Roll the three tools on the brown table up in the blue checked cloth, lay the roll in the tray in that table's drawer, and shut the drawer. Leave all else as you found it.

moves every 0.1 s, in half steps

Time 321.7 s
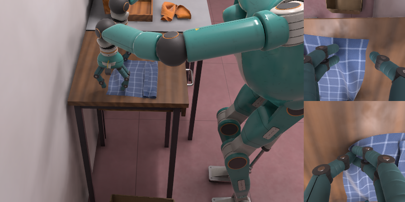C543 R472727554500600500600500492000t500494646i512504647m488502647e519657610 L467727512504600500400504508054t500536645i512465647m488465647e515652461

L500522500
L500520500
L500514500
hold
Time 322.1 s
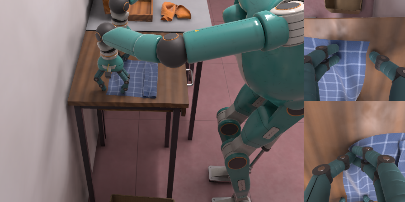C543 R472727554500600500600500492000t500494646i512504647m488502647e519657610 L466730512504600500400504508053t500535645i512465647m488465647e516653461

L502508499
Lt500501501
Lt500497501i500504500m500504500
L504508499t500489501i500512500m500512500
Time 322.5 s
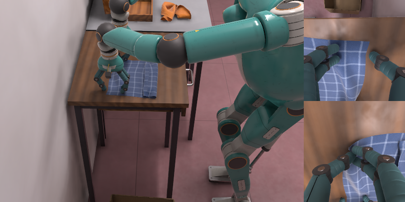C543 R472727554500600500600500492000t500494646i512504647m488502647e519657610 L466730512503600500400503508051t500535645i512467647m488467647e516653461

L508508500t500488500i500512500m500512500
L512508499t500488500i500511500m500511500
L512508497t500495498i500503499m500503499
L510508497t500490497i500507498m500507498
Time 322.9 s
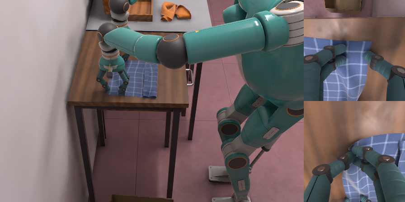C543 R472727554500600500600500492000t500494646i512504647m488502647e519657610 L467731512503600500400503508031t500526645i512478646m488478646e516653460

L510508499t500485495i500511497m500511497
L510506499t500484496i500511497m500511497
L510504499i500508498m500508498
L508502498t500496500
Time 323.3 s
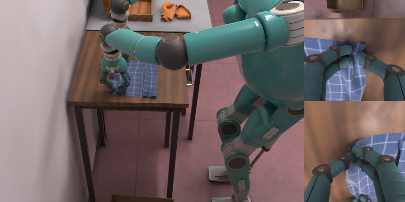C543 R472727554500600500600500492000t500494646i512504647m488502647e519657610 L470731512504600500400504508005t500510641i512488643m488488643e516654459

L506500498t500501502i500501501m500501501
Lt500503503i500499502m500499502
Lt500504502i500498502m500498502
Lt500504502
Li500499501m500499501
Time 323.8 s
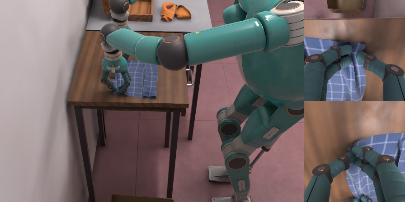C543 R472727554500600500600500492000t500494646i512504647m488502647e519657610 L470731511504600500400504508008t500512643i512488645m488488645e516653458

Lt500504502i500498501m500499501
Lt500503502i500499501
L502504499499500498500t500498500i500503500m500503500
L504504499t500492498i500507498m500507498
Lt500489496i500509497m500509497
L506504498t500490496i500508497m500508497
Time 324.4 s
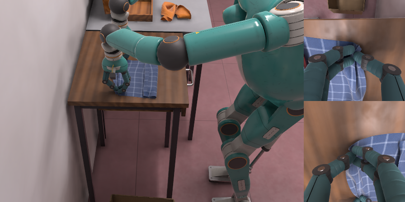C543 R472727554500600500600500492000t500494646i512504647m488502647e519657610 L471731511505600499400505508000t500505641i512494644m488494644e516654458

Lt500493497i500507498m500507498
Lt500495498
L500500500
Lt500494498i500506498m500505498
Lm500506498
L500500500
L500490500501500502500t500493497i500506498
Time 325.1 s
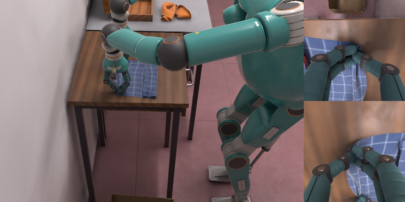C543 R472727554500600500600500492000t500494646i512504647m488502647e519657610 L471731511505600499400505508000t500505642i512496644m488495644e516654458

L502480501e499480490
L504476501501500504500t500494498i500505499m500506498
L504478501501500504500i500505498
L502486499
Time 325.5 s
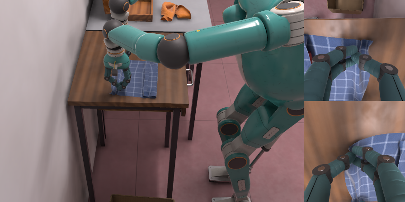C543 R472727554500600500600500492000t500494646i512504647m488502647e519657610 L472727511503600500400503508000t500503642i512497644m488497644e516650455

Lt500502504i500500503m500500503
Lt500504503i500496502m500497502
Lt500500501i500501500m500501500
Lt500495497i500505497m500505497
L499502504t500500499i500500499m500500499
L498502509t500511501i500490501m500490501
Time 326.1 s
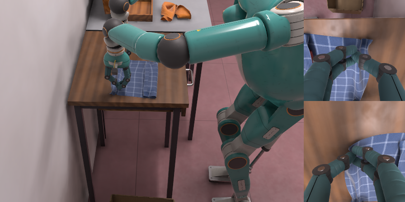C543 R472727554500600500600500492000t500494646i512504647m488502647e519657610 L472726512503600500400503508000t500504644i512496645m488496646e516649455

L499500511t500518502i500483501m500483501
L497500511t500517502i500484501m500484501
L497500511
L496500509499500498500
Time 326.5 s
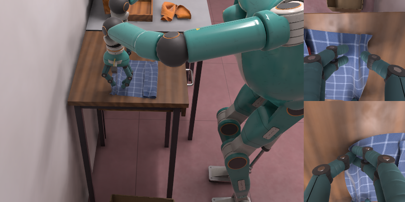C543 R472727554500600500600500492000t500494646i512504647m488502647e519657610 L471726514503600500400503508023t500521646i512481646m488481647e515650458

L496500509
L497502511i500499500m500499500
L499502511
L498502509
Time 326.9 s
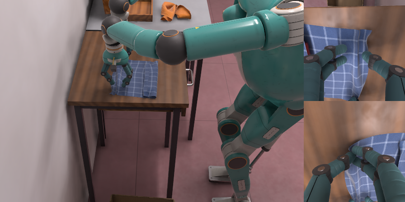C543 R472727554500600500600500492000t500494646i512504647m488502647e519657610 L471726516504600500400504508026t500522646i512479646m488479647e515650461

L497508505499500498500
L499518502
L502524499
L502522499
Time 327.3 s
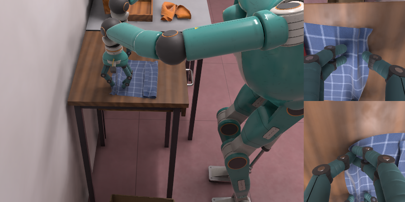C543 R472727554500600500600500492000t500494646i512504647m488502647e519657610 L471730517504600500400505508027t500522646i512479646m488479647e515652463

L500512500
Lt500496500i500504500m500504500
L504506501m500505500
L508506500t500496500i500504500m500505500
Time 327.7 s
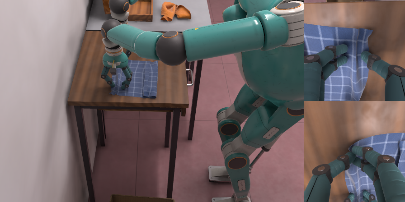C543 R472727554500600500600500492000t500494646i512504647m488502647e519657610 L470730517504600500400504508021t500519645i512481646m488481647e515653463

L510506499t500496500i500504500m500505500
L510506499t500496501i500504500m500505500
L510506499i500504500m500505500
L510504497t500497501i500504500m500505500
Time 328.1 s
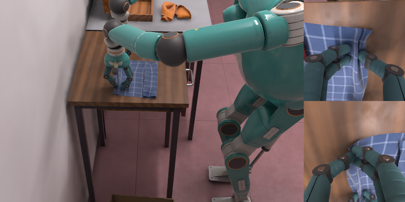C543 R472727554500600500600500492000t500494646i512504647m488502647e519657610 L472731517504600500400504508011t500514645i512485646m488487647e515653461

L510506497t500496500i500504500m500505500
L508506498t500496500i500504500m500505500
Lt500496500i500505500m500506500
Lt500497501i500505500m500506500
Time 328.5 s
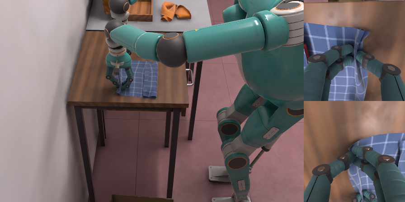C543 R472727554500600500600500492000t500494646i512504647m488502647e519657610 L473731517504600500400504508003t500510645i512489646m488491647e515652461

Lt500497501i500505500m500506500
Lt500496501i500505500m500506500
Lt500496500i500505500
Lt500499500i500505500m500503499
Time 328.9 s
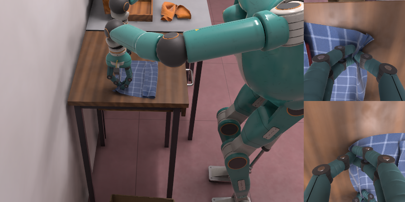C543 R472727554500600500600500492000t500494646i512504647m488502647e519657610 L473730517504600500400504508000t500507646i512494647m488495648e515652461

Lt500498499i500504499m500504498
L504506499t500493497i500505498m500508497
L504498499500500500500t500488495i500508496m500511495
L504488499501500502500t500485493i500511495m500514494
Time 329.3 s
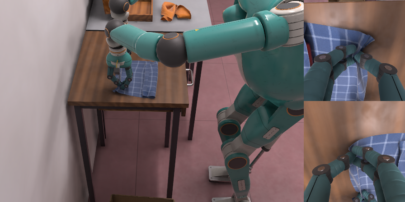C543 R472727554500600500600500492000t500494646i512504647m488502647e519657610 L474730517504600500400504508000t500507646i512495647m488496648e515652460

L504478499499500504500
L504476499
L501486498
L500496500
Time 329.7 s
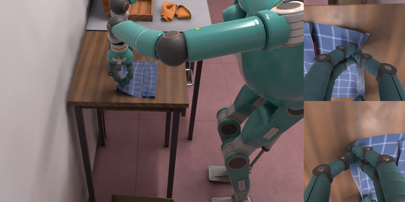C543 R472727554500600500600500492000t500494646i512504647m488502647e519657610 L474726517502600499400502508000t500507646i512495647m488496648e515650458

L500500500
hold
hold
R511470501 L508478498
R523438501501500502500 L517458495501500502500
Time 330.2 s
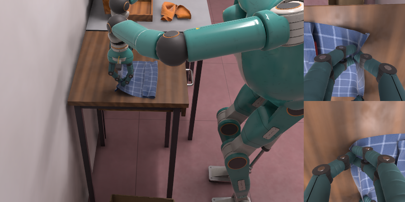C543 R473725554500600500600500491000t500494646i512504647m488502647e519656611 L475725517502600500400502508000t500507646i512495647m488496648e515649457

R538428501500500508500 L527450494502500506500
R552440501501500512500 L540458495501500510500
R563450500501500516500 L546462495501500516500
R568460499502500520500e511474538 L553468495502500520500
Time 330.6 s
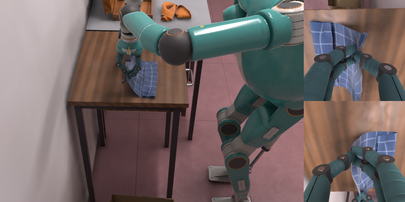C543 R483711554491600501599509492000t500494646i512504647m488502648e521649620 L483715516494600501401494508000t500507646i512495647m488496648e517642449

R574474497503500524500e511480532 L558478493501500525500
R580484495502500527500 L562488492502500529500
R582502497502500529500 L563502494503500530500
R581518499503500530500 L563512494503500530500
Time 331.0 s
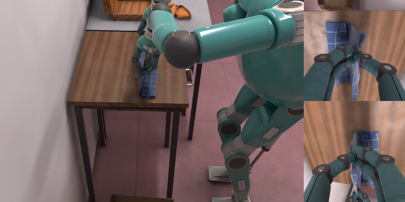C543 R499707552471596502595529492000t500494646i512504647m488502647e523647625 L495712514473596503404473508000t500507646i512495647m488496648e519639441

R577530498503502532500 L558522493501498531500
R572540496503502532500 L555530494501498531500
R563552496503500532500 L550540494501500533500e498548513
R556558498503500530500 L543542496503500532500e499554517
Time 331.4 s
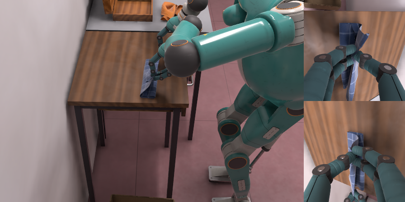C543 R514715551448586504585552493000t500494646i512504647m488502647e522657619 L506717513451587504413451508000t500507646i512495647m488496648e520646441

R541556498500500523500 L530536497503498524500
R525550499501500516500 L520530498501498516500
R515548500503502510500 L512528499499500511500
R511544501502502508500t500514493m500488494 L506524498500500508500i500510495m500513494
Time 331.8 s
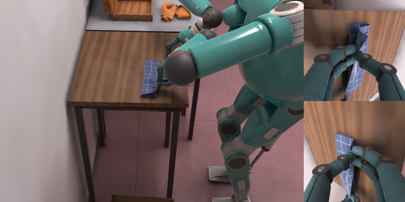C543 R520725551437578505578563493000t500494646i512504647m488502647e524668614 L511724513439579505421439507000t500507646i512495647m488496648e520656444

R506530500t500508495i500495497m500495496 L505514496t500492495i500505496m500507495
R504514501t500496498i500506499m500507498 L505506496t500504498i500495498m500495497
Rt500488500i500513500m500515500 L505504496t500512500i500488500m500487499
R504504501t500486500i500515500m500517500 L506504498t500514500i500487500m500486499
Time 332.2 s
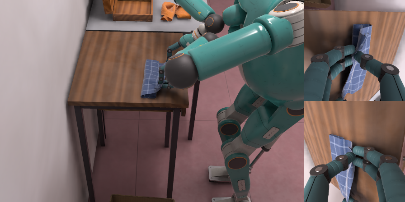C543 R521729551436577505576564493000t500491644i512508646m488506646e525671613 L512725513438578505422437506000t500509644i512492646m488492646e521658444

R504502499t500489501i500511501 L506502500t500511501
Rt500495500i500505500m500506500 L506502500t500504500i500495500m500495500
R502500499t500499500 L506502500
R504502499499500496500t500496500i500505500m500504500 L508502500499500496500t500505500i500495500m500495500
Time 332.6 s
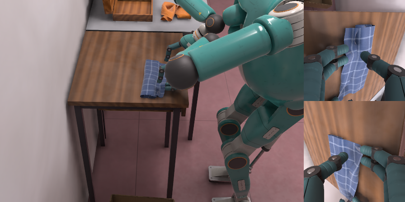C543 R521729551436577506576564494021t500480645i512518646m488519646e525671612 L514726513438578505422437506021t500519645i512482646m488482646e521659445

R504502501500500477500t500493500i500508500m500507500 L510506499497500476500t500508500i500492500m500492500
R502500501499500454500t500493500m500507500 L514510498495500456500e497462482
R504500501496498445500 L514510498496500445500e499456482
R508502500494498445500 L518510497496500445500e499466484
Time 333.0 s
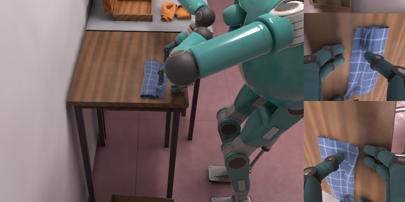C543 R523730551459591504591541493034t500474645i512525646m488525646e525666619 L517728512461592503408461508035t500527645i512475646m488475646e521653442

R518500499497500453500 L528508496497500453500e501480489
R529498498498500463500 L539504497498500463500e500492494
R533496499498500471500 L541498496498500471500e502496493
R532494503498500478500 L538494493500500477500e502496493
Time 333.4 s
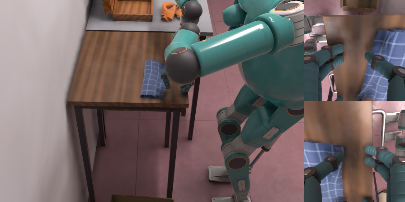C543 R529730550487599501599513492036t500473645i512526646m488526646e525663623 L525729511490599500401490508036t500527645i512474646m488474646e521650440

R523472506499500488500 L525472493500500487500
R513460509 L514460490
R504468505 L504468493
hold
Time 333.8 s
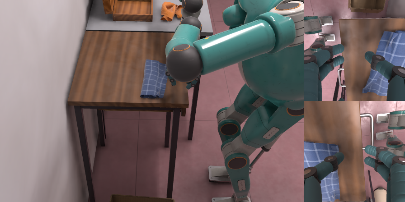C543 R533723551493600500599507492036t500473645i512526646m488526646e525660625 L529722510495600501400495508036t500527645i512474646m488474646e521646438

hold
R500500500
B499500500
B492499496
B480496488
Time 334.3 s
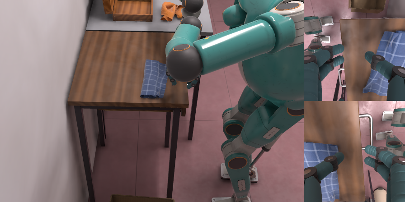C543 R533723552493600501599507491036t500473645i512526646m488526646e527660625 L530723510495600501400495508036t500527645i512474646m488474646e522646438

B466493480
B453491474
B445490470
B441489467
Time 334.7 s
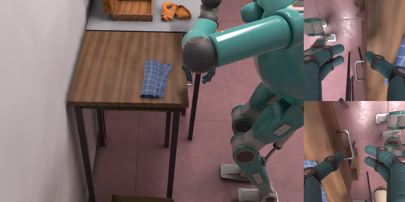C543 R554723561493600501598507484036t500473645i512526646m488526646e552660634 L547722519495600501401495516036t500527645i512474646m488474646e534646448

B441489467
B446490470
B454492474
B465494480
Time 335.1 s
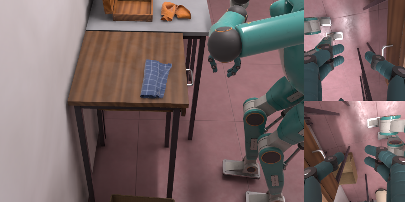C543 R582723570493600502597508475036t500473645i512526646m488526646e586660643 L571722529495600501403495525036t500527645i512474646m488474646e551646459

B478496487
hold
hold
hold
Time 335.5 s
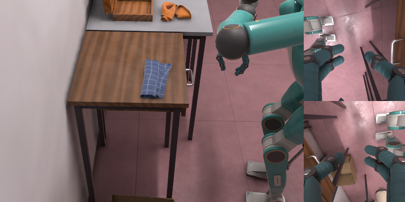C543 R588723571493600502596507473036t500473645i512526646m488526646e594660644 L576722531495600502404495527036t500527645i512474646m488474646e555646462

hold
hold
hold
L500500500
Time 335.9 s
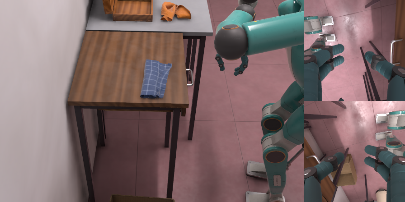C543 R587723571493600502596507473036t500473645i512526646m488526646e594660644 L576722531495600502404495527036t500527645i512474646m488474646e554646462

hold
hold
R498502499501498504500m500499500 L493498498t500501500i500498500m500499500
R486514494499492519500t500502500i500499500m500498500 L460488491499494498500t500510500i500490500m500490500
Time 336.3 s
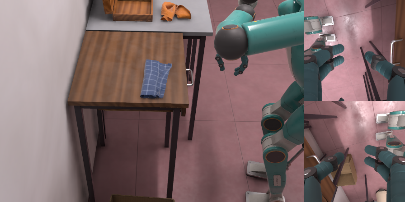C543 R587724571492600502596508473036t500473645i512526646m488526646e594660644 L576722530495600502404495527037t500527645i512474646m488474646e554646461

R472528489500484535500t500506499i500496499m500496499 L422476483499488498500t500518500i500482500m500482500
R465534487501482546500t500502500i500499500m500499500 L405470480499488498500t500519500i500481500m500481500
R464534485500480548500t500499500m500501500 L402470479499488498500
R464534485500480548500 L405472480499488498500
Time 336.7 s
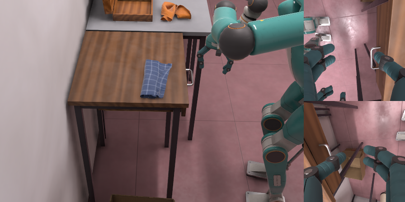C543 R579730568462593500592537486031t500476645i512524646m488524646e594665642 L557716527497600501402497518073t500546645i512456647m488456647e556640454

R463534486500480548500 L406474479499488498500e504476491
R463534486499480546500 L409478481499488498500
R463534488499480546500 L411480480499490498500
R461534488500480548500 L413482480498492499500
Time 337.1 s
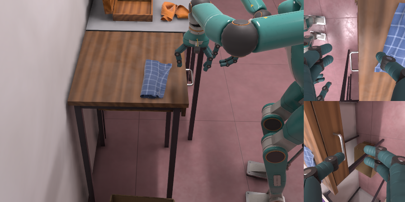C543 R571737566434574492575567499034t500474645i512525646m488525646e598674641 L537711523499600501400499510077t500548645i512453646m488454646e557637452

R461534487500480548500 L413484482498492501500
R461536487500480548500 L413486482500492500500
R463532488500482544500 L420486484500494500500
R479520492500488527500 L451490489
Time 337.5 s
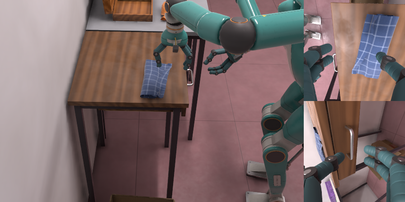C543 R562744563414548482547588509034t500474645i512525646m488525646e602682639 L518708519500600500400500504077t500548645i512453646m488454646e556637456

R493506498499496511500 L484496496
hold
L500502500500498500500
L500502500
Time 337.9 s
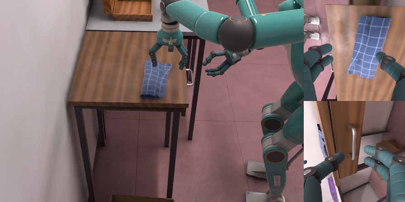C543 R561745562412544480543590510034t500474645i512525646m488525646e602683638 L516707518500600500400500504077t500548645i512453646m488454646e555637456

L500500500500500500500
R496500499
R480508495
R464516492e487496483
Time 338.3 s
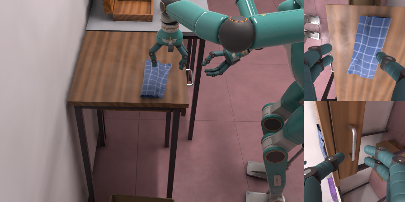C543 R559746562412544480543590510034t500474645i512525646m488525646e602683638 L516707518500600500400500504077t500548645i512453646m488454646e555636456

R455520490e484496480
R454520491 L500502500
R455522488
R457520490t500503500i500497500m500497500
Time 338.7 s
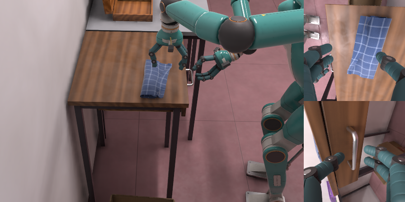C543 R549750560412544480543590510034t500474645i512525646m488525646e599683633 L516707518500600500400500504077t500548645i512453646m488454646e555637456

R462518490t500504500i500496500m500496500
R467516493t500504500
R482510495t500504500i500496500m500496500
Rt500504500i500496500m500496500
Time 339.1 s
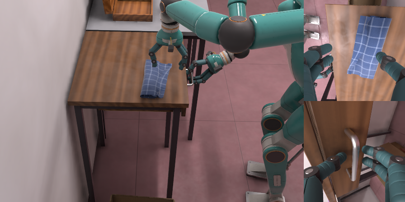C543 R543754558412544480543590510026t500478645i512521646m488521646e598684630 L516707518500600500400500504077t500548645i512453646m488454646e555637456

Rt500504500i500496500m500496500
Rt500504500i500496500m500496500
Rt500504500i500496500m500496500
Rt500504500i500496500m500496500
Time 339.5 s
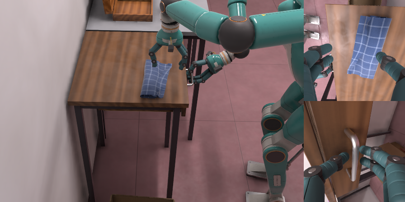C543 R543754558412544480543590510017t500483645i512516646m488517646e598684630 L516707519500600500400500504077t500548645i512453646m488454646e555637456

Rt500504500i500496500m500496500
Rt500504500i500496500m500496500
Rt500504500i500496500m500496500
Rt500504500i500496500m500496500
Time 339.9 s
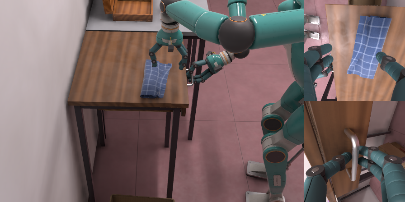C543 R543754558412544480543590510008t500487645i512512646m488512646e598684630 L516707519500600500400500504077t500548645i512453646m488454646e555637456

Rt500504500i500496500m500496500
Rt500504500i500496500m500496500
Rt500504500i500496500m500496500
Rt500504500i500496500m500496500
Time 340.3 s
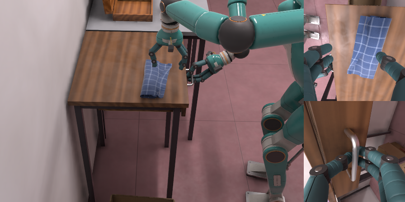C543 R543754558412544480543590510000t500492645i512508646m488508646e598684630 L516707518500600500400500504077t500548645i512453646m488454646e555637456

Rt500502499i500499499m500499499
R500500500t500509495i500494497m500494497
Rt500516491i500488494m500488494
Rt500512493i500491496m500491496
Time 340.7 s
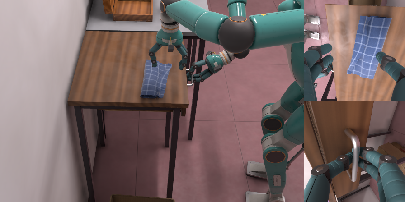C543 R542753558412544480543590510000t500495644i512503645m488505645e598684630 L516707518500600500400500504077t500548645i512453646m488454646e555637456

Rt500513493i500491496m500490495
Rt500515492i500490495m500489494
Rt500517490i500488494m500487493
R506500500t500520487i500486492m500484491
R519500501
R537500499t500520487i500485492m500483491
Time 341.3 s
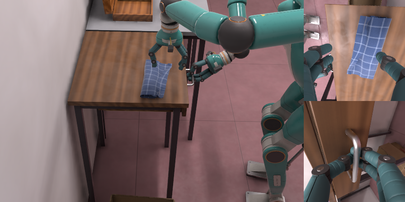C543 R544753558412544480543590510000t500497643i512502644m488504645e598684630 L516707518500600500400500504077t500548645i512453646m488454646e555637456

R568500499
R593500498e522520510
R605500496
R605500496
